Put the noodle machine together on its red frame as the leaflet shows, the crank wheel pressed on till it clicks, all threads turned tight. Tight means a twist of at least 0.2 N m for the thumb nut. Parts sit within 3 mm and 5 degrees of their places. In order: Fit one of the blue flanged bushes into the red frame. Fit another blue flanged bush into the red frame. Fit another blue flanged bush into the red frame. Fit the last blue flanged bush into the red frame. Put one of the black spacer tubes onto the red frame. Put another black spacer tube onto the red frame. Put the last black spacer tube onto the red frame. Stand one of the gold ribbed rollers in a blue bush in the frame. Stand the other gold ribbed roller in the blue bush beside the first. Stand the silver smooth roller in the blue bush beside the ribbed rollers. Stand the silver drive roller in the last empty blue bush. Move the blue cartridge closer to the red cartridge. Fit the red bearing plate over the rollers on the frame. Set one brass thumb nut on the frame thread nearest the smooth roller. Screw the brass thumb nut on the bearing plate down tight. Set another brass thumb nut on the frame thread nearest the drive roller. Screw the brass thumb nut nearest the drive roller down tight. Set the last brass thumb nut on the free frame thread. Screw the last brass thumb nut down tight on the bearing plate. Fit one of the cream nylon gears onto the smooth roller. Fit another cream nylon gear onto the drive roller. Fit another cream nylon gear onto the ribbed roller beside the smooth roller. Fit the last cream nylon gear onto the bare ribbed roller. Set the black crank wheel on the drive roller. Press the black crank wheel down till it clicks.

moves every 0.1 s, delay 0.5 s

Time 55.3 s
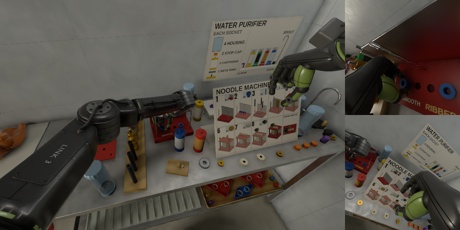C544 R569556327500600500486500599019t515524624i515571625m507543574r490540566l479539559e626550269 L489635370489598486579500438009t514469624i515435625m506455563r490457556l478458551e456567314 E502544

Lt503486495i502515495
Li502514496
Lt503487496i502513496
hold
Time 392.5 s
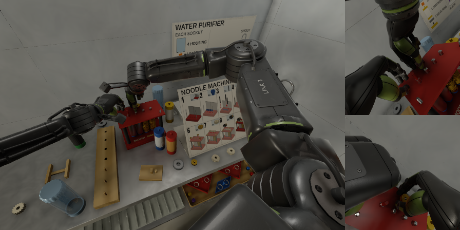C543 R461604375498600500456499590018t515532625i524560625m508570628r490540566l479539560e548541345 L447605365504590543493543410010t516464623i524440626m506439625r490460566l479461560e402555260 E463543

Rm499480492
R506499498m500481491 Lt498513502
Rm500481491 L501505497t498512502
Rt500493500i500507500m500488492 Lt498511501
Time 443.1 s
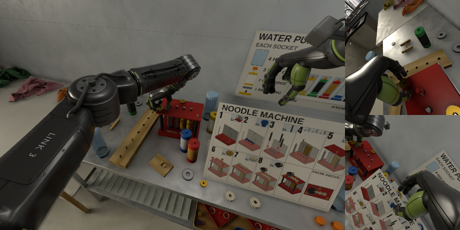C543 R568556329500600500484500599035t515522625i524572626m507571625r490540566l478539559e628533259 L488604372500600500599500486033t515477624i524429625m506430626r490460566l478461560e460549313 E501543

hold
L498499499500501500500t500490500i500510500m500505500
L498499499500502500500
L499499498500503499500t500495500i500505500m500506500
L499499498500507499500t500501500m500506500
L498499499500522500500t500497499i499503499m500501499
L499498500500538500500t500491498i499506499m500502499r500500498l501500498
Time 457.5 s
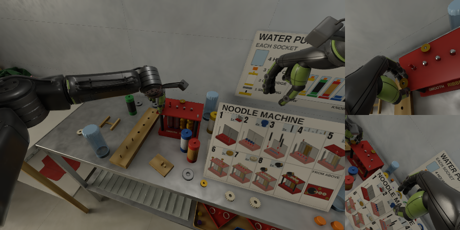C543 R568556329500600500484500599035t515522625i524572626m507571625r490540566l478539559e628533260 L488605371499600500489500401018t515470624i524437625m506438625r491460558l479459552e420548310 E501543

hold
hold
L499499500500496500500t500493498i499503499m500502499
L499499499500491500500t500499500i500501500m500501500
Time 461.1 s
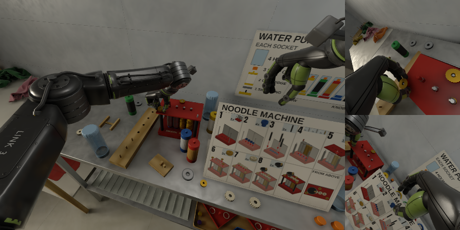C543 R568556329500600500484500599035t515522625i524572626m507571625r490540566l478539559e628533259 L488605372500600500569500428019t516471624i523437625m506436625r490459563l479460557e442549314 E501543

L497499500500544499500l500500498
L497499501500542499500t498490497m500505498l500499498e483506493
L497499501501533499500r499499498
L498499502501517499500
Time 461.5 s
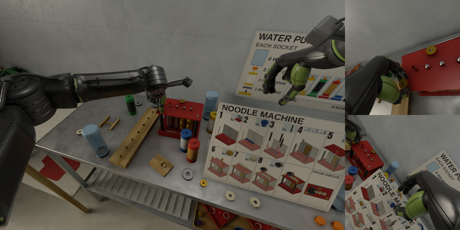C543 R568556329500600500484500599035t515522625i524572626m507571625r490540566l478539559e628533260 L488605371499600499506499400018t516470624i524437625m506436624r490459559l479460554e423548311 E501543

hold
hold
hold
L498499501500496500500t498494498i500502499m500502499
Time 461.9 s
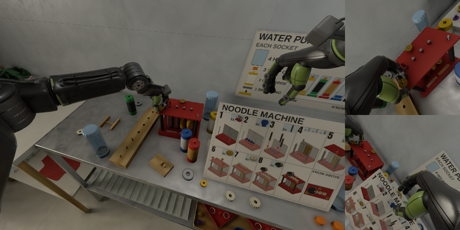C543 R568556329500600500484500599035t515522625i524572626m507571625r490540566l478539559e628533260 L488605371500600499445499416018t516469624i524437625m506436625r490458557l479459552e413549307 E501543

L498499501500491500500t500499500i500501500m500501500
L498499501499477500500t500502500i500498500m500498500e506502503
L498499501499464500500t500503500i500497500m500497500
L498499500500456500500
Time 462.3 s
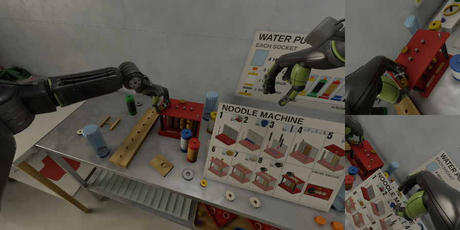C543 R568556329500600500484500599035t515522625i524572626m507571625r490540566l478539559e628533260 L488605371500600500438500422018t516470624i524438625m506436624r490458556l478458551e412551307 E501543

L499499499500453500500m500499500
L500498499500453500500i500498500r500500501e536495512
L500498499500452500500
L500498499499452500500t501499500
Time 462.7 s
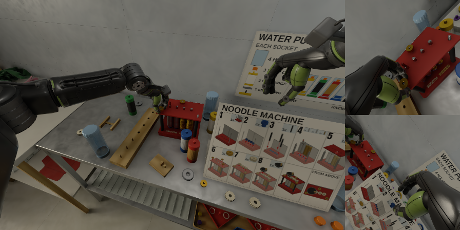C543 R568556329500600500484500599035t515522625i524572626m507571625r490540566l478539559e628533260 L488606371500600499458499409021t515472624i524436625m506435625r490458556l478458551e413551307 E501543

L500499499499452500500e549496508
L500500498499452501500
L500498498499453501500
L500499498499455500500
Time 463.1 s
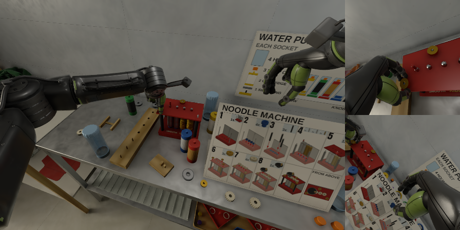C543 R568556329500600500484500599035t515522625i524572626m507571625r490540566l478539559e628533259 L488605372501600500524500403025t515474624i524434625m506433625r490458556l478458551e423549311 E501543

L499500498499458500500m500499500r500500502l500501501
L499499497500468500500t499501500i500499500l501502505
L499499497500484500500r500502506
Lm500499501r500501504l500501503
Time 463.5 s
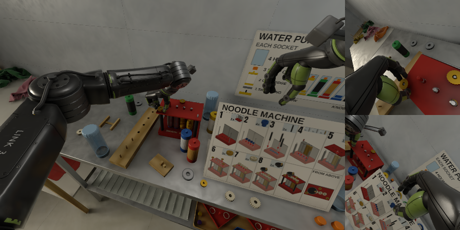C543 R568556329500600500484500599035t515522625i524572626m507571625r490540566l478539559e628533260 L488604372500600500582500443026t516474624i524433625m506433625r490458557l478458551e442548314 E501543

Lr500500504l500500502
L498499499r500500502l500500502
Lt500501501r500500502
Lr500500502l500500502
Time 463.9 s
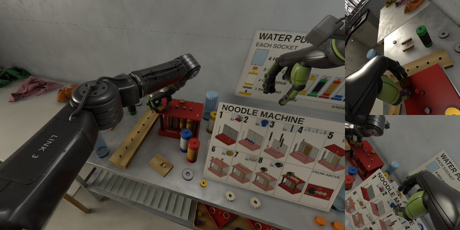C543 R568556329500600500484500599035t515522625i524572626m507571625r490540566l478539559e628533259 L488604371500600500600500493026t516473624i524432625m506432625r490458559l479460554e460552313 E501543

L499499500r500500502
hold
Lr500501501l501500501
hold
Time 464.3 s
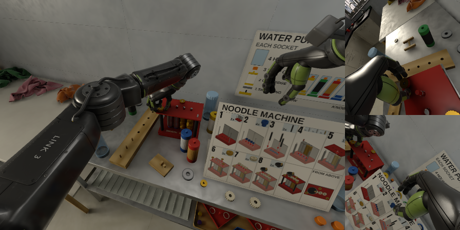C543 R568556329500600500484500599035t515522625i524572626m507571625r490540566l478539559e628533260 L488604371500600500600500494028t515474624i524432625m506432626r490459564l478461558e462552313 E501543

hold
L499499498500501500500t500494500i500504501m500506500
L499499498500502500500
L498499499500504500500t500494500i500505500m500506500
L498499499500507500500t500497499i500502499m500501499e494495501
L498499499501520500500t500492497i499503498m500503498r500500498l500500499
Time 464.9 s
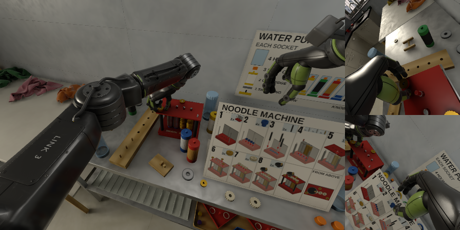C543 R568556329500600500484500599035t515522625i524572626m507571625r490540566l478539559e628533259 L488604372500600500600500494028t515475625i524432625m506432626r490460566l479461560e462552313 E501543

L498499500501535500500t501487496i499505498m500505497r500500497l500500497
L498499499500543499500t501487496i499506499m500506498r500500497
L498498500500546499500m500505498r500500497l501500497
L498498500501547500500r500500497e454491496
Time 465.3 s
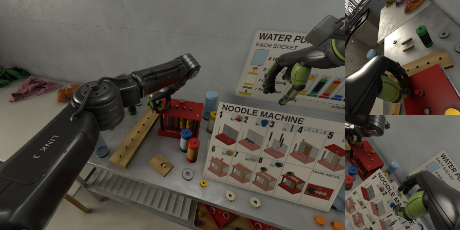C543 R568556329500600500484500599035t515522625i524572626m507571625r490540566l478539559e628533260 L488604372500600500599500489020t515471625i524436626m506437626r490460566l479461560e461552313 E501543

L498498500501547500500t500487496r500500497l501499498
L498498500501548500500r500500497l500500498
L498499500501548499500e459500490
L498499500500548499500t499487496r500499497l500500498
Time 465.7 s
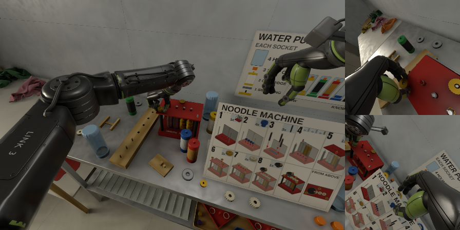C543 R568556329500600500484500599035t515522625i524572626m507571625r490540566l478539559e628533260 L488605372500600499581499441018t516470624i524437625m506437625r490460563l479461557e447550315 E501543

L498499500500547500500
L498499501501545500500
L498499501501542499500t498488497r500499499l500499499e485503494
L498499501501533499500
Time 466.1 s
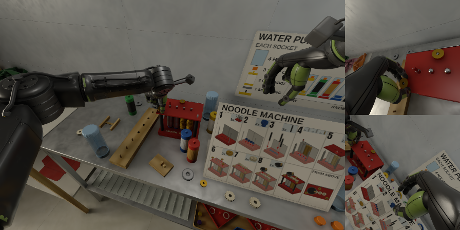C543 R568556329500600500484500599035t515522625i524572626m507571625r490540566l478539559e628533260 L488605371500600500524500403018t516470624i524437625m506438625r490460560l479460554e428547312 E501543

L498499501501517499500
Li499505498r499499499l500499499
hold
hold
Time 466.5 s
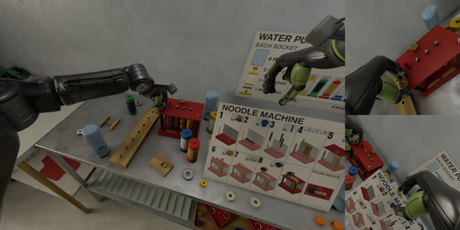C543 R568556329500600500484500599035t515522625i524572626m507571625r490540566l478539559e628533260 L488605371499600499458499409018t516470624i524436625m506438625r490459558l479460552e414549308 E501543

L499499501500496500500t499493498i500503499m500502499
L499499501500491500500t500499500i500501500m500501500
L499499500499478500500t500502500i500498500m500498500e506501503
L498499500499464500500t500504500i500496500m500496500
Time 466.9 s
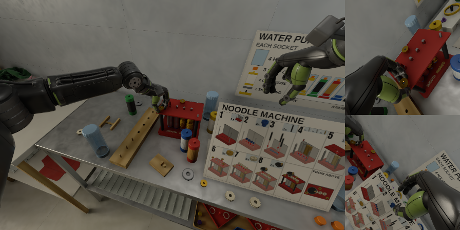C543 R568556329500600500484500599035t515522625i524572626m507571625r490540566l478539559e628533260 L488605371500600500438500421018t516470624i524436625m506438625r490458557l478459551e412550307 E501543

L499499500500456500500i500496500
L500499500500453500500
L500499499500453500500m500499500r500501501l500501501
L500498499500452501500m500499500r501502503
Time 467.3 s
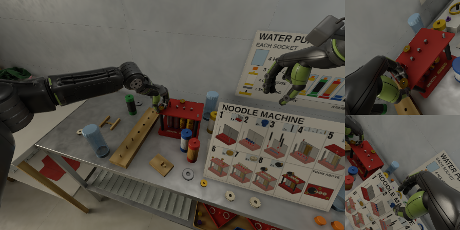C543 R568556329500600500484500599035t515522625i524572626m507571625r490540566l478539559e628533260 L488605371500600500446500416020t516471625i524436625m506437625r490458556l478458551e412549307 E501543

L500499499499452501500r501503503l501503503e546497510
L500499499499452500500r500500505l501502503
L499498498499452501500l501501505e550500505
L499499498499453501500t499500500r500500503l500499503
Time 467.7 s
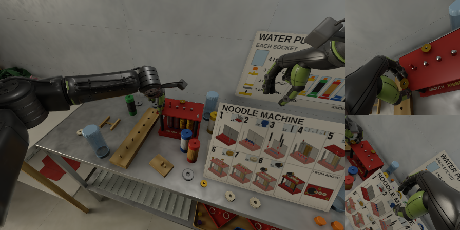C543 R568556329500600500484500599035t515522625i524572626m507571625r490540566l478539559e628533259 L488605372501600500507499400027t516475624i524432625m506433625r490458556l478458551e419549310 E501543

L499499498500455500500m500499500r500500503l500500503
L500500498499457500500
L499499498499467500500r500500502l500500502
L499499497500485500500r500500502
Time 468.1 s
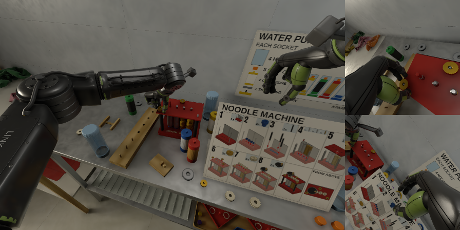C543 R568556329500600500484500599035t515522625i524572626m507571625r490540566l478539559e628533259 L488605372501600500570499429028t516475624i524432625m506432625r490460561l479461554e437548314 E501543

hold
Ll501500501
L498499499500500500500
hold
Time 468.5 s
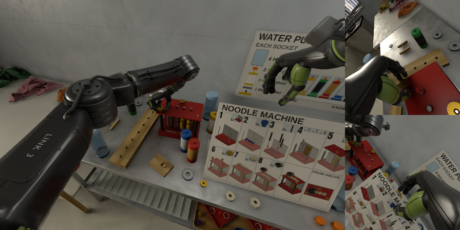C543 R568556329500600500484500599035t515522625i524572626m507571625r490540566l478539559e628533259 L488605372500600499599500486028t515475624i524432625m506432625r490460564l478461558e457552314 E501543

hold
L499499499500501500500t500495500i500505500m500504500
L499498499500502500500
L498498499501504500500t500495500i500505500m500504500
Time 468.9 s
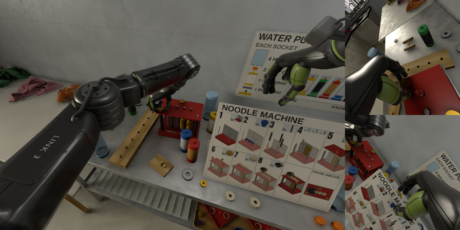C543 R568556329500600500484500599035t515522625i524572626m507571625r490540566l478539559e628533260 L488605372500600500600500493028t515475624i524432625m506432625r490460566l479461560e462552313 E501543

L498499499501507500500t500495500i499504500m500504500
L498499499500520500500t500497499i499501500m500501500e479492503
L499499499500535500500t501492498i499502499m500502499r500500498l500500498
L498499499500543500500t501488496i499505498m500504498r500500497
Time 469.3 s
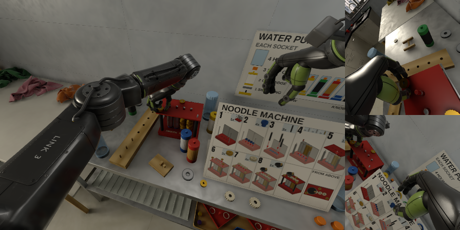C543 R568556329500600500484500599035t515522625i524572626m507571625r490540566l478539559e628533259 L488605372500600499600500493024t515473624i524434625m506434625r490460566l479461560e462553313 E501543

L498499499501546499500t500488496m500505498r500500497l501500497
L498499500501547499500t499487496i499506498m500506498r500500497e455492497
L498499500501548500500r500500497l501500497
L497499500501548500500i500505499r500500497
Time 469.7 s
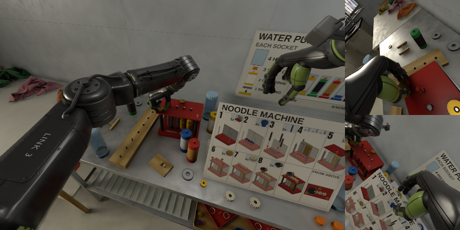C543 R568556329500600500484500599035t515522625i524572626m507571625r490540566l478539559e628533259 L488604372500600500596500471020t516471625i524437626m506436625r490460566l479461560e456551314 E501543

L497499500500547500500r500500497l500500498
L497499500500547500500t498487497r500500497l500500498e463504489
L498499500501548499500
L498499501501545499500m500505498r500499498l500499498e476506491
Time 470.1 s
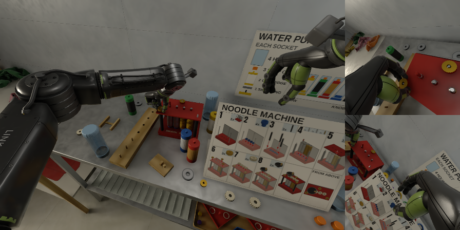C543 R568556329500600500484500599035t515522625i524572626m507571625r490540566l478539559e628533260 L488605372500600500556500417017t516470624i523438625m506437625r490460562l479461556e437547314 E501543

L497500501501542499500e485502494
L498499501501533499500
L498499501501516499500t498488496r499499499l500499499
hold
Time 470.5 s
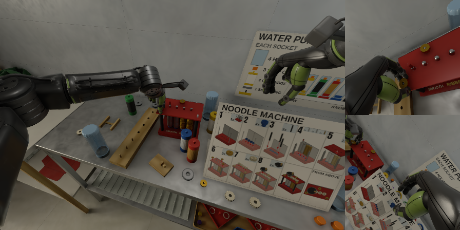C543 R568556329500600500484500599035t515522625i524572626m507571625r490540566l478539559e628533260 L488605371499600499489499401017t516470624i524438625m506437625r491460559l479461553e420548310 E501543

L498499501500500500500
L498499501500500500500r500498499l500499499
hold
hold
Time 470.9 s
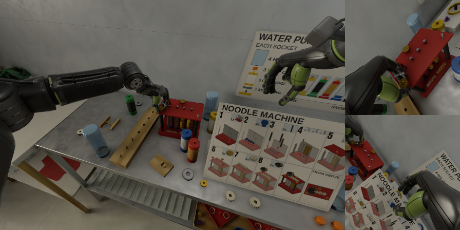C543 R568556329500600500484500599035t515522625i524572626m507571625r490540566l478539559e628533260 L488605371500600500440500420017t516470625i524438625m506436625r491459557l479460552e412549307 E501543

L498499501500497500500t498493498i499503499m500503499
L498500501500491500500t500499500i500501500m500501500r500501500
L498500501500478500500t500502500i500498500m500498500e504503502
L498499501500464500500t500504500i500496500m500496500
L498499500499456500500i500496500m500496500
L499499500500453500500m500498500
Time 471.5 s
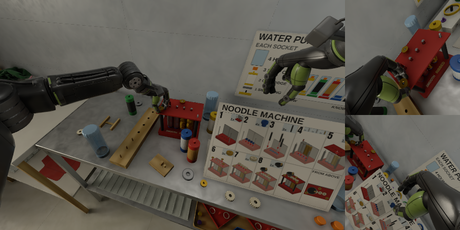C543 R568556329500600500484500599035t515522625i524572626m507571625r490540566l478539559e628533260 L488605371500600500438500421017t516470624i524438625m506436625r490457556l478458551e412549307 E501543

L500499499500452500500
L500499499500452500500e542497512
L500499499499452500500
L500499498499452500500i500498500r500500501l500501501e548499508
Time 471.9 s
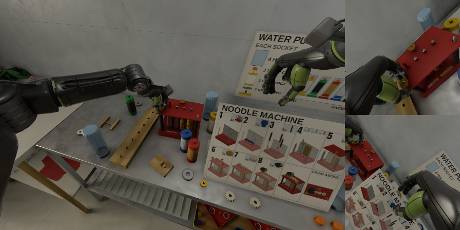C543 R568556329500600500484500599035t515522625i524572626m507571625r490540566l478539559e628533260 L488606371500600500465500407022t515472624i524436625m506434625r490458556l478458550e414550308 E501543

L500499498499452500500r500501502
L500499499499453501500r500501504l500500503
L500499498499455500500r500501504l500500503e551508500
L499499498499457500500r500501504l500501502
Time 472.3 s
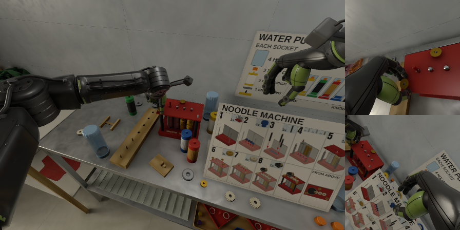C543 R568556329500600500484500599035t515522625i524572626m507571625r490540566l478539559e628533259 L488605372501600500533500406027t515475624i524433625m506432625r490458556l478458550e427548312 E501543

L499499498500468500500r500500504l501503504
L499500497500485500500r500500504
L498499498500496500500l501501503
Li499500500m500499500r500500502
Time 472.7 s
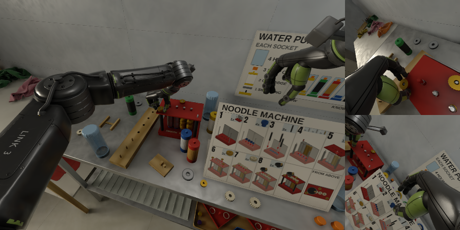C543 R568556329500600500484500599035t515522625i524572626m507571625r490540566l478539559e628533259 L488605372500600500586500450028t515475624i524432625m506432625r490459558l478459552e447550314 E501543

L498499499l500500502
Lr500500501
L499499499500501500500t500495500i500505500m500505500
L499499499500502500500m500505500
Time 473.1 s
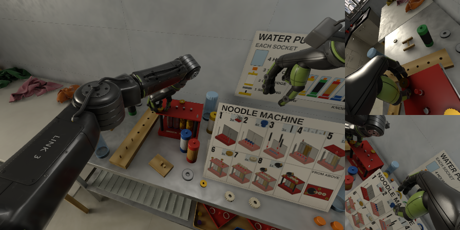C543 R568556329500600500484500599035t515522625i524572626m507571625r490540566l478539559e628533259 L488605371500600500600500493028t515475624i524432625m506432625r490460563l479461557e461552313 E501543

L498499499501503500500t500495500i500505500m500505500
L498499499501504500500t499500500
L498499499500513500500t500495498i500502499l500499500
L498499500500528500500t500490497i499504498m500503498r500500497l501499498e470491503
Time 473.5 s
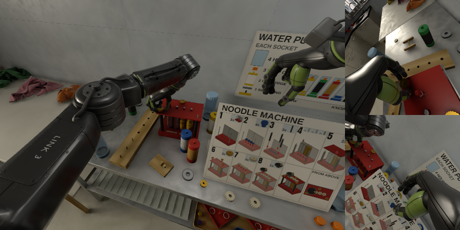C543 R568556329500600500484500599035t515522625i524572626m507571625r490540566l478539559e628533259 L488605372500600500600500494028t515475624i523431625m506431625r490460565l479461559e462552313 E501543

L498499499501540500500
L498498499501545500500t500490498r500500497l501500497
L498498500500546500500t500489497i500504499m500503499r500500497
L498499500500547500500t500488497i500505499m500504499l500500498e456492495
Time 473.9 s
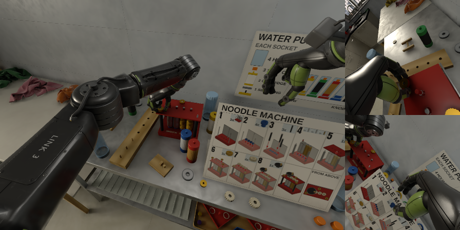C543 R568556329500600500484500599035t515522625i524572626m507571625r490540566l478539559e628533259 L488605372500600500599500490021t515472625i524436626m506436625r490460566l479462559e460552313 E501543

L498499500501548499500r500500497l500500498
L498499500501548499500l500499498
L498499500501548500500r500500497l500499498
L498499500501548500500e466503489
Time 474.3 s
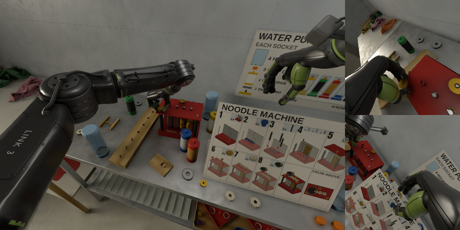C543 R568556329500600500484500599035t515522625i524572626m507571625r490540566l478539559e628533260 L488605372500600500581500441019t516471624i523436625m506437624r490460563l479461557e444548314 E501543

L499499500501547500500r499499498l500499498
L499499500500544499500e480504492
L498500500500539499500
L499499501501524499500t498489496r500499499l500499499
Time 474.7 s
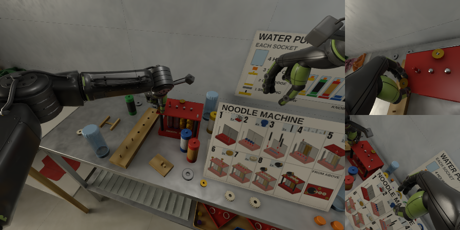C543 R568556329500600500484500599035t515522625i524572626m507571625r490540566l478539559e628533260 L488605372500600499524499403018t517470624i524436625m506437625r491460560l479460554e425547312 E501543

L499499500501509499500
hold
L499499500500500500500t499489497r500498499
hold
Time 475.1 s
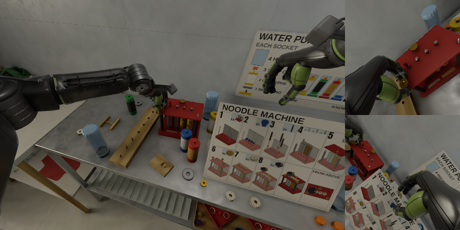C543 R568556329500600500484500599035t515522625i524572626m507571625r490540566l478539559e628533260 L488605371499600499457499410018t517470624i524436625m506437625r490459557l478459552e414548307 E501543

hold
L499499500500497500500t499491498i499504499m500503499
L499499500500492500500t500496499i500502499m500501499
L498500500500478500500t500501500i500499500m500499500e506499503
